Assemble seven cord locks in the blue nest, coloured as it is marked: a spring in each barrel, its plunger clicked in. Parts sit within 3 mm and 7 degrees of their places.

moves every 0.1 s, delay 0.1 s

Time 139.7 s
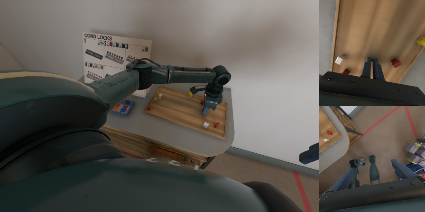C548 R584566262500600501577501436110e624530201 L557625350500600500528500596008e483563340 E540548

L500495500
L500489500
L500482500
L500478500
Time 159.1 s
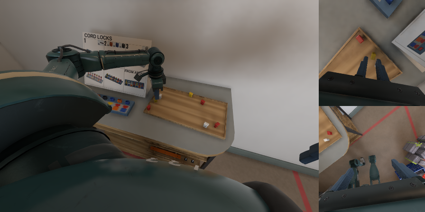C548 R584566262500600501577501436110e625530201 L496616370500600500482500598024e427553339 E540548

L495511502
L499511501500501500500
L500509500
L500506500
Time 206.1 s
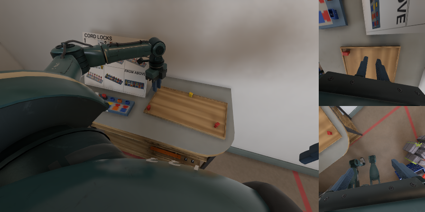C548 R584566262500600501577501436110e625530201 L500610378499600499561501579024e434551342 E540548

L564500503501509499500e559502508
L559500503501509500500
L553499503501508500500
L545500503501506500500
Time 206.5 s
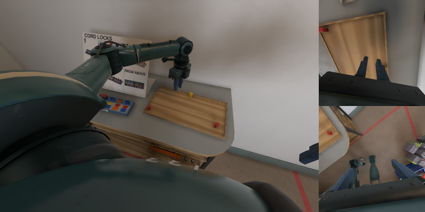C548 R584566262500600501577501436110e625530201 L527610379500600499572501570024e460553346 E540548

L533504503501505499500
L524508503501504499500
L515512502
L509513501
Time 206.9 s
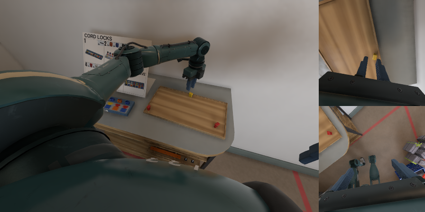C548 R584566262500600501577501436110e624530201 L542611380500600500577500564024e476553344 E540548

L503511501
L501507500
L500504500500501500500
L500502500
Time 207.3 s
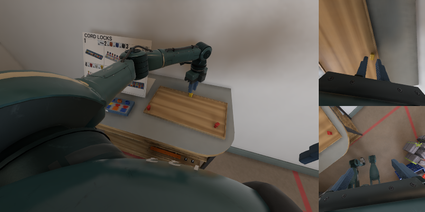C548 R584566262500600501577501436110e625530201 L545616380500600500577500564024e480555343 E540548

L500501500
hold
hold
L500504501500497500500
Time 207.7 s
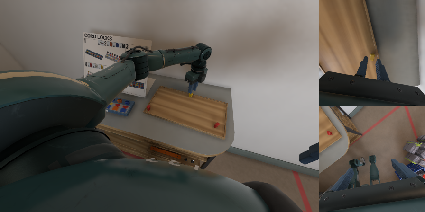C548 R584566262500600501577501436110e625530201 L545616380500600500578500563024e480555343 E540548

L499509502500494500500
L499511501
L500510500
L501508500
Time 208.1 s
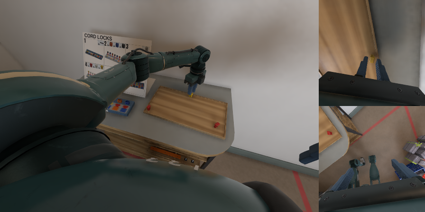C548 R584566262500600501577501436110e625530201 L544620381500600500574500567024e480557342 E540548

L500506500
L500503500
L500502500
L500501500500500500476
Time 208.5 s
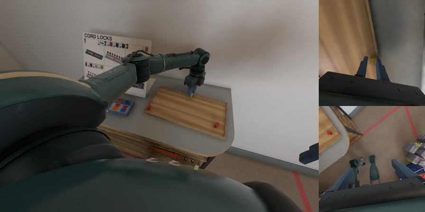C548 R584566262500600501577501436110e625530201 L545622381500600500574500567024e481558342 E540548

hold
hold
hold
L500499500
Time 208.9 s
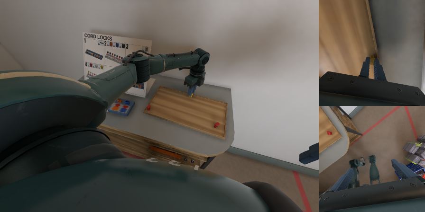C548 R584566262500600501577501436110e625530201 L544622381500600500574500567013e481558342 E540548

L500494500
L500488500
L500482500
L500479500
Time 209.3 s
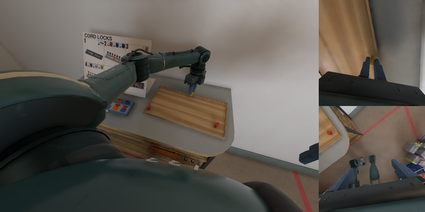C548 R584566262500600501577501436110e625530201 L544619381500600500574500567013e481557342 E540548

L500480500
L500486500e498490502
L500493500
hold
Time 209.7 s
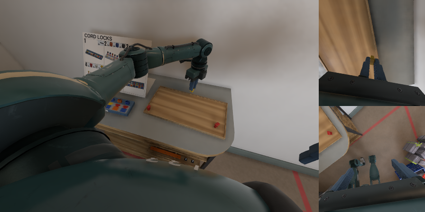C548 R584566262500600501577501436110e625530201 L545612381500600500574500567013e479553343 E540548

hold
L495496499500499500500
L489492499500498500500
L479490499500497500500
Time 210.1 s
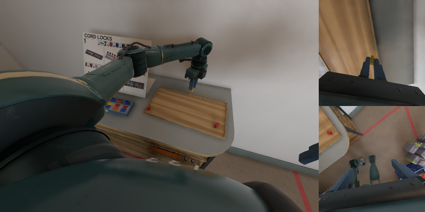C548 R584566262500600501577501436110e624530201 L543611380500600500574500568013e478553344 E540548

L471490497500496500500
L460491496499494500500
L452493495499493500500
L444496495499492500500
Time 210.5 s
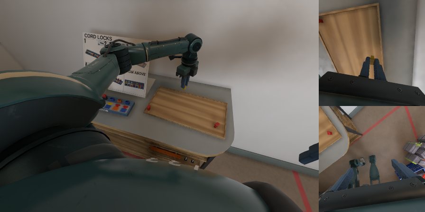C548 R584566262500600501577501436110e624530201 L530606380500600500569500573013e465552346 E540548

L441499494499491500500
L438501494499491500500
L437501494499491500500
L437500494499491500500
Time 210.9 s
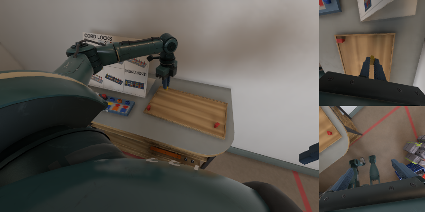C548 R584566262500600501577501436110e625530201 L505606377500600501559499581013e441551344 E540548

L439500494499491501500
L438500495499491501500
L438500495499491500500
L438500494500491500500
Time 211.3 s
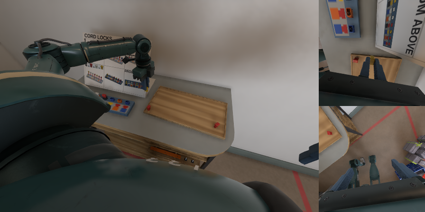C548 R584566262500600501577501436110e625530201 L479606375500600500548500588013e418547335 E540548

L439500494500491500500
L442500495499492500500
L446500496499492500500
L452500496500493500500
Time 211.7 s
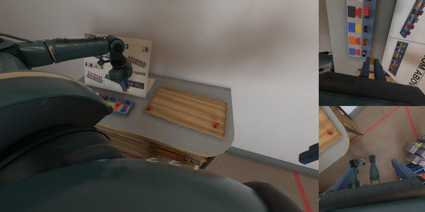C548 R584566262500600501577501436110e625530201 L454606373500600500537500593013e402540322 E540548

L459501496500494500500e482490477
L469504497500495501500
L478508499
L486512499500498500500
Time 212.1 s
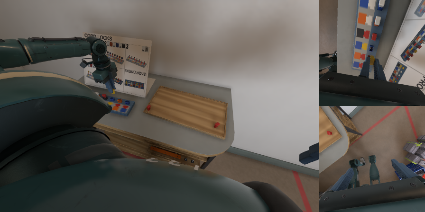C548 R584566262500600501577501436110e625530201 L438606372500600500529500596013e395535313 E540548

L491513499
L496511500
L499507500
L501504500
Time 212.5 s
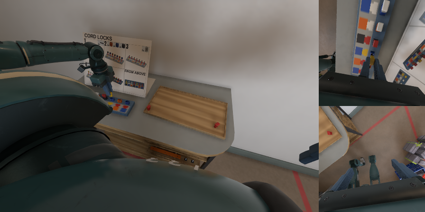C548 R584566262500600501577501436110e625530201 L435611371500600500528500596013e394534312 E540548

hold
L500501500
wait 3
L500502500
L499504500
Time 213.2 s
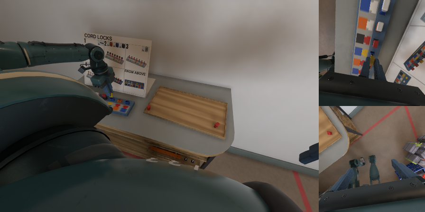C548 R584566262500600501577501436110e625530201 L435612371500600500528500596013e394534312 E540548

L499506500500499500500
L499506500
L500507500
L500507500
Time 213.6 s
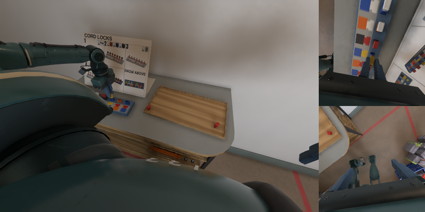C548 R584566262500600501577501436110e625530201 L435614371500600500527500596013e395534313 E540548

L500507500
L500507500
L500507500
L500506500
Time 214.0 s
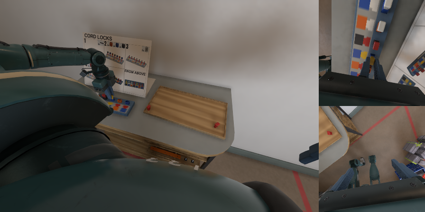C548 R584566262500600501577501436110e625530201 L435617371500600500527500596013e395535313 E540548

hold
hold
L500500500
L500497500
L500495500
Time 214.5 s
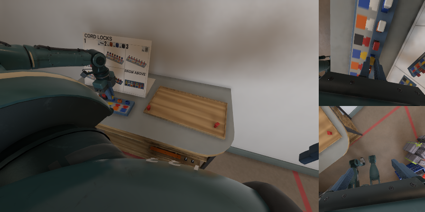C548 R584566262500600501577501436110e624530202 L435618372500600500527500596013e395535314 E540548

L500493500
L500495500
hold
L500499500
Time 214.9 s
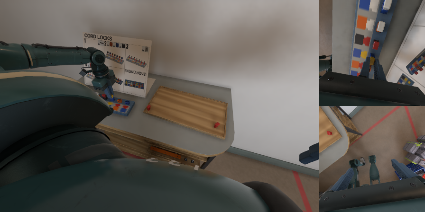C548 R584566262500600501577501436110e625530201 L435616371500600500527500596013e395535313 E540548

hold
hold
hold
L500503500
L500506500
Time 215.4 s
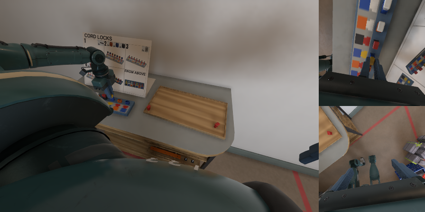C548 R584566262500600501577501436110e625530201 L435615371500600500527500596013e395534313 E540548

L500506500
L500504500500500500514
L500502500500500500511
hold
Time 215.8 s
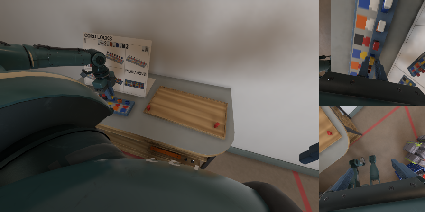C548 R584566262500600501577501436110e625530201 L435618371500600500527500596022e395535314 E540548

hold
L500499500
L500494500
L501489500
L504482499500497500500
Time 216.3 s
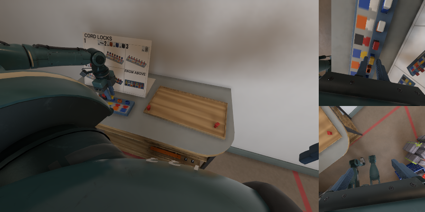C548 R584566262500600501577501436110e625530201 L435616371500600500527500596024e395535313 E540548

L509478497500493500500
L518484495500486500500
L527494493499480501500
L537500490499473501500
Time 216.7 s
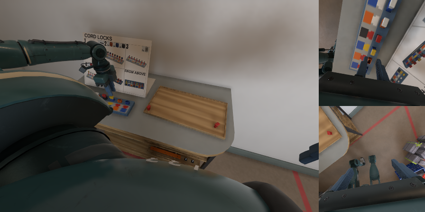C548 R584566262500600501577501436110e625530201 L440609370500600500513499599024e395534313 E540548

L544501488500468500500
L550500486500463500500
L553500485499460500500
L553500485499460500500
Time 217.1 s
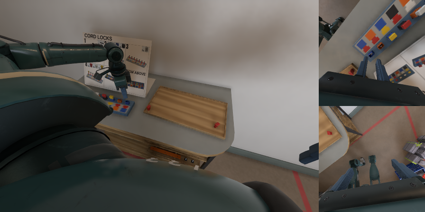C548 R584566262500600501577501436110e625530201 L459609365500600500466500594024e399538319 E540548

L550500486499462500500
L543500489500466500500
L538501489500471500500e524510519
L528504492500478501500e518506514
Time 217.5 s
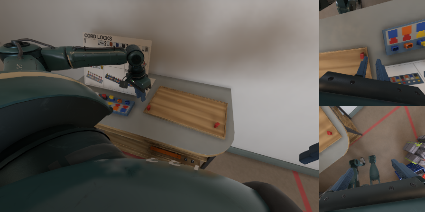C548 R584566262500600501577501436110e624530201 L479609360500600500424500565024e409544329 E540548

L521507494500484500500
L512512497500490500500
L507513498500494500500
L503511499
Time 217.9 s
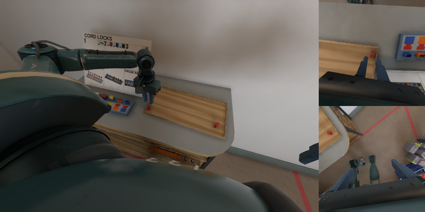C548 R584566262500600501577501436110e624530201 L487613357500600501412499548024e416547334 E540548

L501508499
L500504500
L500502500
hold
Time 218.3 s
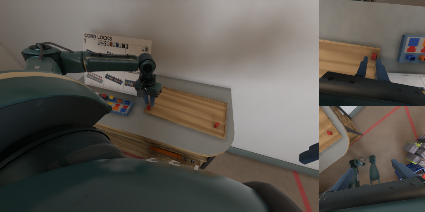C548 R584566262500600501577501436110e625530201 L488616357500600500411500546024e417548334 E540548

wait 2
L496504500
L494509500
L495511500
L499510500
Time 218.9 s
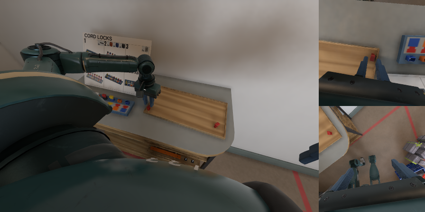C548 R584566262500600501577501436110e624530201 L486618357500600500411499546024e416549334 E540548

L500508500
L500506500
L500504500
hold
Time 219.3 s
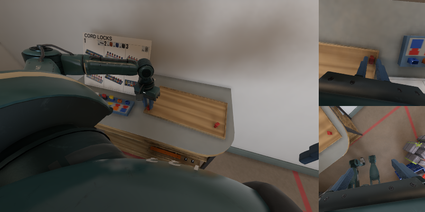C548 R584566262500600501577501436110e624530201 L486621357500600500411499546024e416549334 E540548

hold
L500500500500500500476
hold
hold
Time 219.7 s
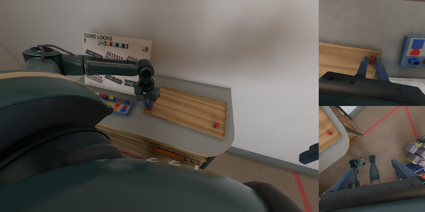C548 R584566262500600501577501436110e625530201 L486622357500600500411499546019e417550334 E540548

hold
L500499500
L500494500
L500489500
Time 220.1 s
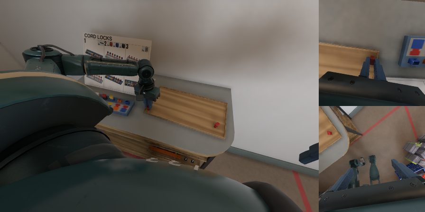C548 R584566262500600501577501436110e625530201 L486622357499600500411499546013e417550334 E540548

L500482500
L500479500
L500480500
L500486500
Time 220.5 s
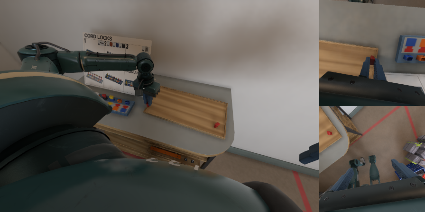C548 R584566262500600501577501436110e625530201 L486614357500600500411500546013e416548333 E540548

L500493500
hold
hold
hold
L497496501500503500500
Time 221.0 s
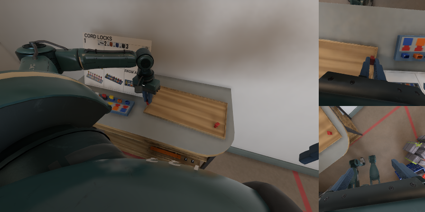C548 R584566262500600501577501436110e625530201 L486611357500600500411499546013e415547333 E540548

L492492502500508499500
L486489504500514499500
L480489506500520500500
L473491508500527500500
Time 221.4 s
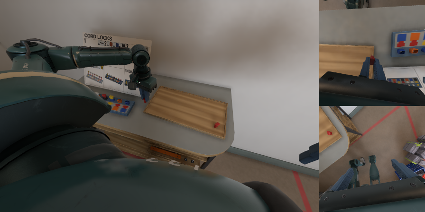C548 R584566262500600501577501436110e625530201 L482608358500600500419500559013e412545331 E540548

L466493510500532500500
L462497511500537500500
L459499512500540500500
L460500511500540500500
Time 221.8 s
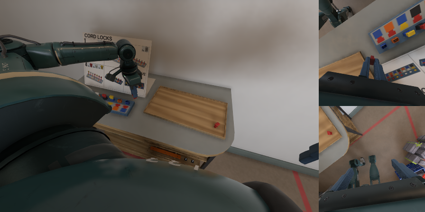C548 R584566262500600501577501436110e625530201 L467605362500600500456500590013e404541325 E540548

L462500511501538500500
L467500509501533500500
L471500508500528500500
L478504506500522500500
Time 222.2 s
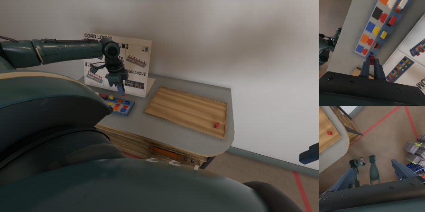C548 R584566262500600501577501436110e625530201 L452605366500600500505500600013e398537317 E540548

L484508504500516500500
L490512503500510500500
L494513502500506500500
L498511501
